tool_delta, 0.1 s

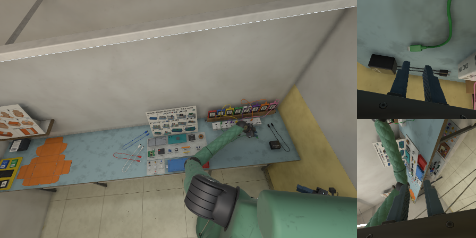R 580 1129 153, -72 43 55, 27 90 -35, 24. L 503 1362 620, 70 71 -3, 6 -2 100, 23. Base. Camera 1422, -10 85 51, 99 11 0

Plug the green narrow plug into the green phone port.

R501500500500500500500 L501507500516500521500 B500500500
